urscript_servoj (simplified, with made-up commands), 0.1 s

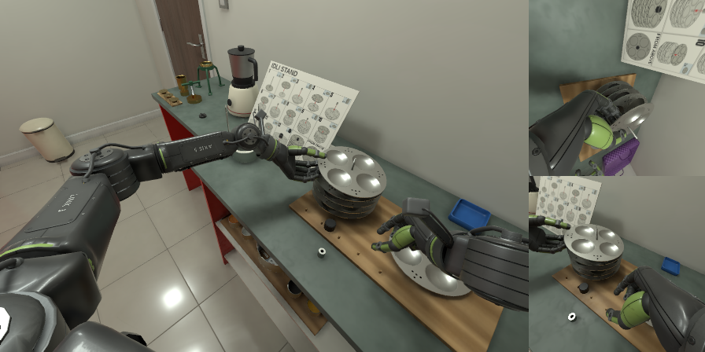R joints 92 56 -101 138 41 -69 117, 421 -118 129, 11 44 -89, 97 -26 0, 16, tips 14 25 125, 15 68 126, 6 44 75, -10 40 66, -21 39 59. L joints 73 41 -79 84 -69 38 -57, 601 44 160, 24 -97 6, -24 0 97, 18, tips 15 -31 124, 20 -65 126, 4 -63 125, -12 -62 121, -28 -63 109. Torso joints 431. Base. Camera 101 27 545, 68 25 -69, 34 -94 0
right: servoj([1.6129, 0.9858, -1.7550, 2.4140, 0.7174, -1.1972, 2.0454])
right: rq_move(212)
right: set_thumb([0.014, 0.025, 0.125])
right: set_index([0.015, 0.068, 0.126])
right: set_middle([0.006, 0.044, 0.075])
right: set_ring([-0.010, 0.040, 0.066])
right: set_little([-0.021, 0.039, 0.059])
left: servoj([1.2787, 0.7157, -1.3861, 1.4745, -1.1978, 0.6568, -1.0004])
left: rq_move(208)
left: set_thumb([0.015, -0.031, 0.124])
left: set_index([0.020, -0.065, 0.126])
left: set_middle([0.004, -0.063, 0.125])
left: set_ring([-0.012, -0.062, 0.121])
left: set_little([-0.028, -0.063, 0.109])
set_torso([0.431])
set_base([0.000, 0.000, 0.0000])

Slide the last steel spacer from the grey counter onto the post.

right: servoj([1.5719, 0.7851, -1.7874, 2.3953, 0.6432, -1.3273, 2.1875])
right: set_thumb([0.015, 0.025, 0.125])
right: set_index([0.015, 0.069, 0.126])
right: set_middle([0.006, 0.044, 0.074])
right: set_ring([-0.010, 0.040, 0.067])
right: set_little([-0.021, 0.039, 0.060])
left: servoj([1.2723, 0.7531, -1.3726, 1.4951, -1.1796, 0.6715, -1.0212])
left: rq_move(206)
left: set_thumb([0.015, -0.030, 0.124])
left: set_index([0.020, -0.064, 0.126])
left: set_middle([0.004, -0.063, 0.126])
left: set_ring([-0.012, -0.063, 0.121])
left: set_little([-0.028, -0.065, 0.109])
set_torso([0.428])
set_base([0.000, 0.000, 0.0002])
